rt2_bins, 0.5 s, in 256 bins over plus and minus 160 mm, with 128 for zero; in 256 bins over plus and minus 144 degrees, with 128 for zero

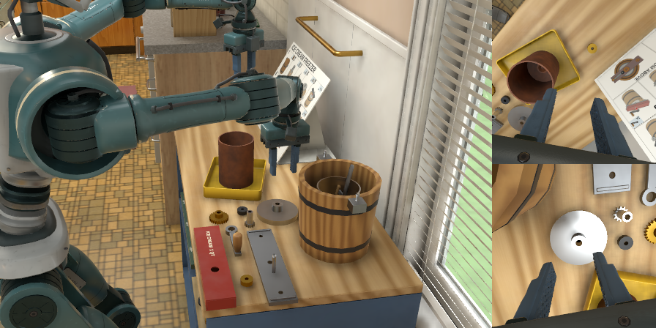R 556 -27 140, -1 0 -100, -99 16 1, 43. L 590 264 292, 1 0 -100, 96 29 1, 40. Base. Camera -75 -1070 786, 40 79 -46, 89 -45 1

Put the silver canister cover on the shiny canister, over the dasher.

0 126 137 86 128 128 122 155 128 128 128 128 128 128 163 128 128 128
